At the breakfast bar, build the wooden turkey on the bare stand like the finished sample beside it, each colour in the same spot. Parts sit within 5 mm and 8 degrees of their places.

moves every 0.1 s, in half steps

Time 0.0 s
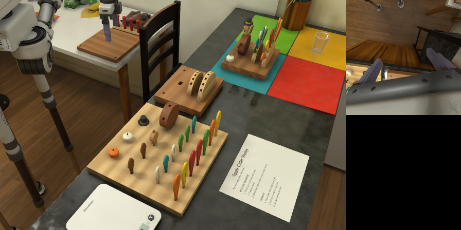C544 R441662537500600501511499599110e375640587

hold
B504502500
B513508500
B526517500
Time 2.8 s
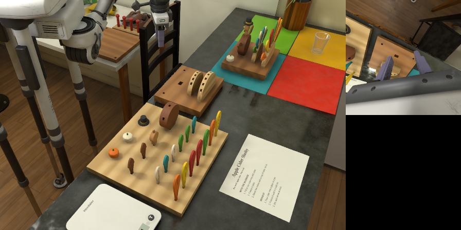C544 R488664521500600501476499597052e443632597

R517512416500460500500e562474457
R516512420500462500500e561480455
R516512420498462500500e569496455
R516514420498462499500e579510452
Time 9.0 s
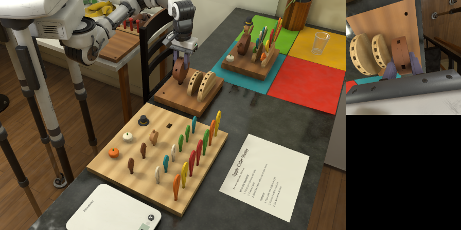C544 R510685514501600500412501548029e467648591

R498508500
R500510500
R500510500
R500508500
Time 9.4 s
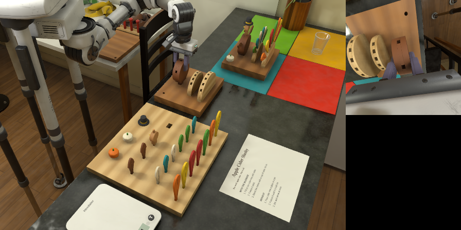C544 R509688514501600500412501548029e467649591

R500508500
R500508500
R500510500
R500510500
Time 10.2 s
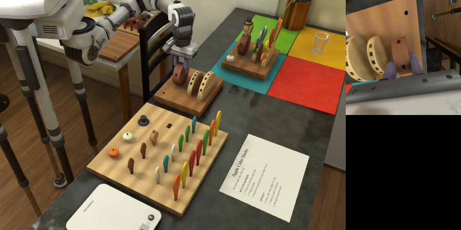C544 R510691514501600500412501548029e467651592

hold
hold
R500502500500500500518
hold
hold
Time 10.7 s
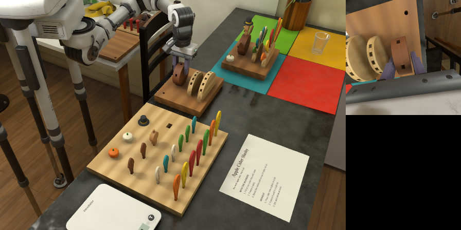C544 R509692514501600500412501548043e467651592

hold
hold
hold
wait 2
R497484497
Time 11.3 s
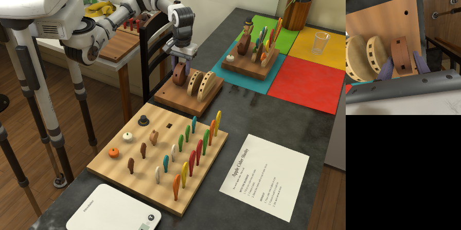C544 R509691514501600500412501548047e467651592

R493468489
R482452467
R470446441500500500507
R459454421
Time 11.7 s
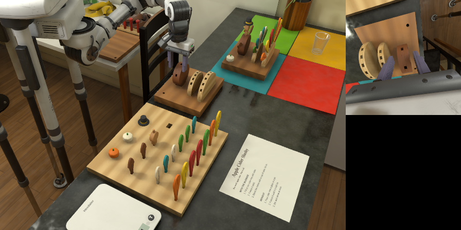C544 R505681505501600500412501548047e469645588

R452470411
R447484406
R444494404
R444502404
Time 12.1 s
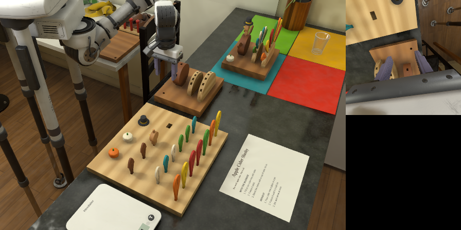C544 R493679486501600500412501548054e477637575

R444508404e554496424
R443514407e556504417
R443516407e556512409
R445518406e553514401
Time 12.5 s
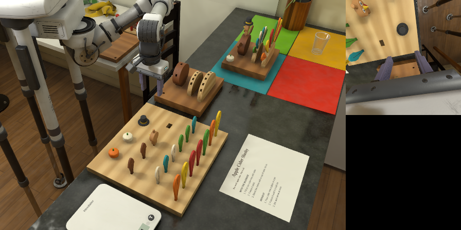C544 R481681466501600500412501548054e488636558

R445520406500502502500
R445520406e534504393
R443520409e531516390
R445520406e521510390
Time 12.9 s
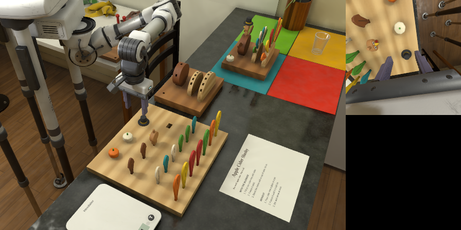C544 R469686447500600501413500549054e496638535

R445520406e507496391
R447518406e506512388
R447522408e506532386
R454528416e498530398
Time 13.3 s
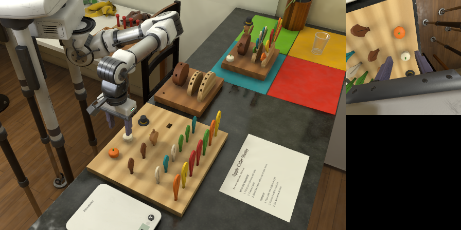C544 R458690427500600501413500549054e497641511

R461534429
R475532455
R489526480
R497516497
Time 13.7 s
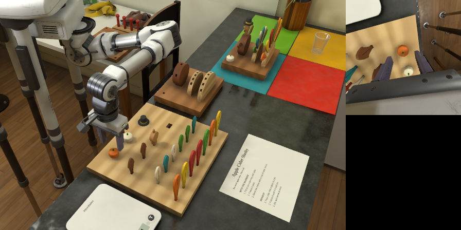C544 R453696419500600500413500549054e495644499

R500506500
hold
hold
R500510500
R500524500
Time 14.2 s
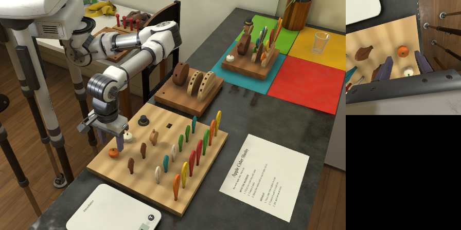C544 R453697419500600500413500549054e496644499

R500536500500500498500
R500542500
R500536500
R500526500
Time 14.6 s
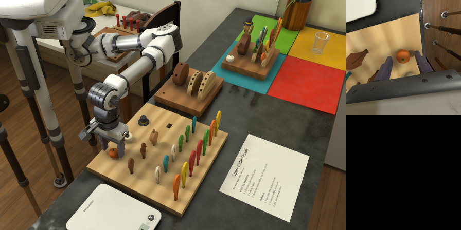C544 R453705419501600500413501549054e496647498

R500512500
R500504500
hold
R500500500500500500460
R500500500500500500460
R500500500500500500460
hold
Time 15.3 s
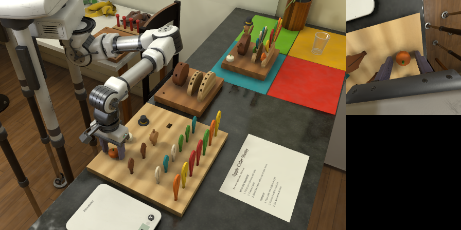C544 R453706419501600500413501549053e497648498

hold
R500500500500500500461
hold
hold
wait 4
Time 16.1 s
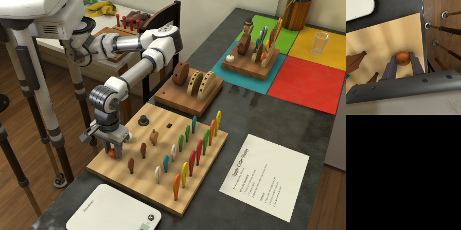C544 R453706419501600500413501549031e497648498

R500486500
R502470501
R509452510
R516442525
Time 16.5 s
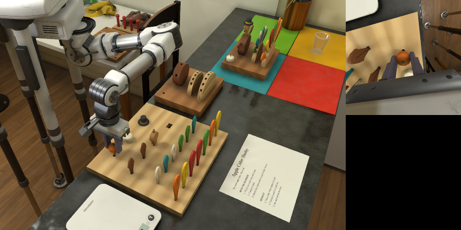C544 R454699421501600500413501549031e496646500

R533440552
R545446576
R549456593
R548462598
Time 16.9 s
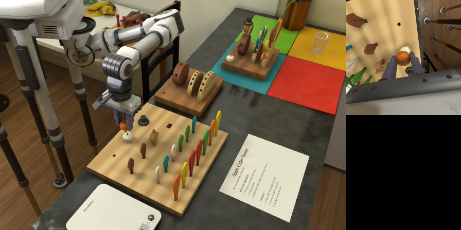C544 R463689437501600499413502549031e498642517

R544466600
R542468601
R541472603e488518608
R539472604
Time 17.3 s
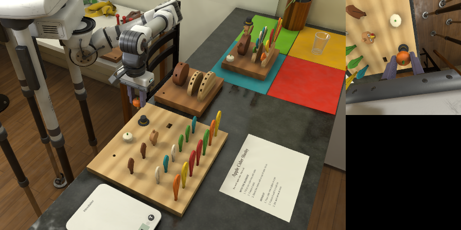C544 R472682458501600500413501549031e497643540

R539474606e467504611
R539474606e451490614
R539476606e436482614
R539478606e433490606
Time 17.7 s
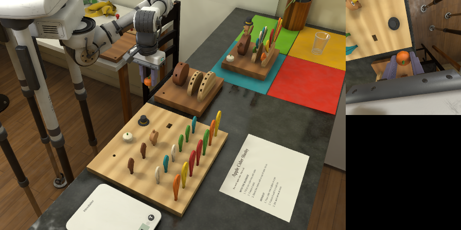C544 R481677480501600500413501549031e488643564

R541482605e425490600
R543486605502498501500e425496590
R545490604e420494581
R547494604e422500572
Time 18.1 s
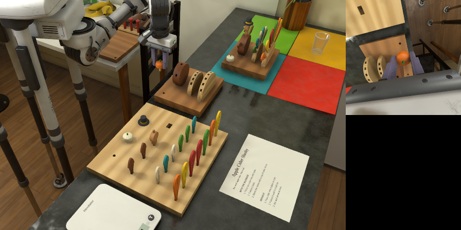C544 R490674502500600501412500548031e472642584

R549500602e423498564
R553508601e430502552
R556520596e436498542
R559532591e446502533
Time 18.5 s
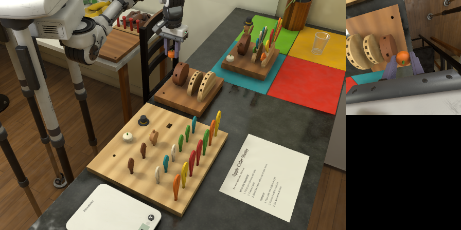C544 R502677522500600501412500548031e457643595

R559546583e465520527
R556562573e483538523
R547576552
R535578533
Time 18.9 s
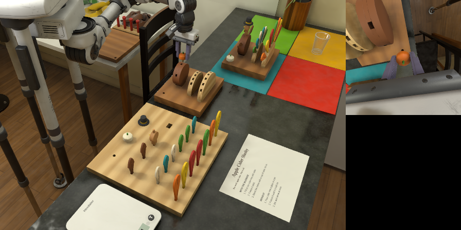C544 R513690536500600501412499548031e453649600

R518564514
R507542504
R500520500
hold
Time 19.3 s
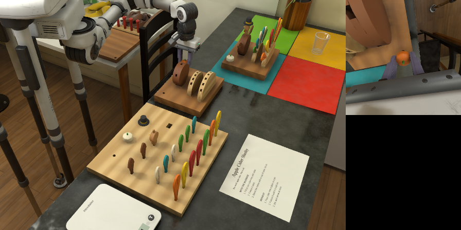C544 R514698537501600501412500548031e453654602

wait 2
R502500500
R502502500
R501506498
R500510498
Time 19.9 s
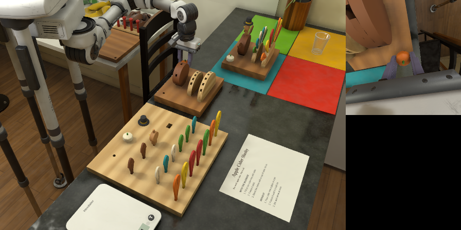C544 R515699537501600501412500548031e453654602

R500510500
R500510500
R500510500
R498510500
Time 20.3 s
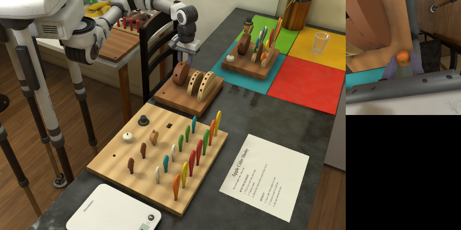C544 R515701537500600501412500548031e453655602

R500512500
R500510500
R500510500
R500510500
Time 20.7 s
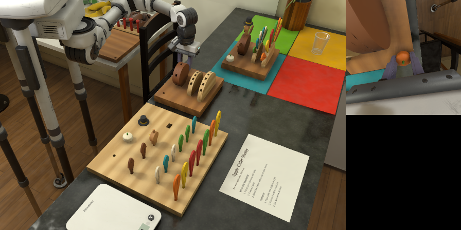C544 R514703537501600501412500548031e453656602

R500508500
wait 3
R500500500500500500518
hold
hold
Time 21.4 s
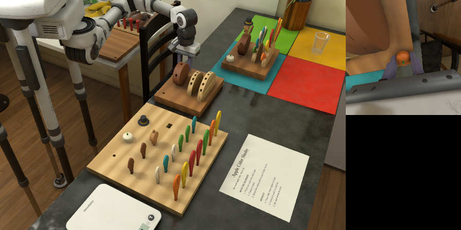C544 R514704537501600501412500548031e453657602

hold
hold
hold
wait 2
R500484500
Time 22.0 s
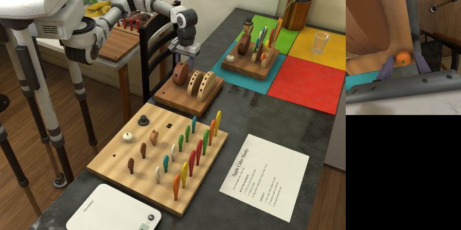C544 R514704537501600501412500548049e453657602

R499464496
R495436489
R489414480500500500504
R481406461
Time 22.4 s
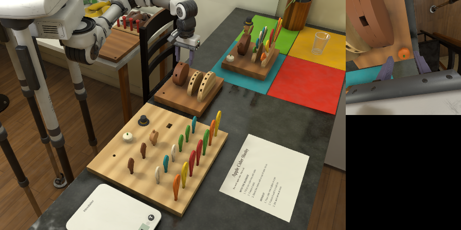C544 R513692535501600501412500548049e454651600

R472414443
R464434424
R456456412
R453476404
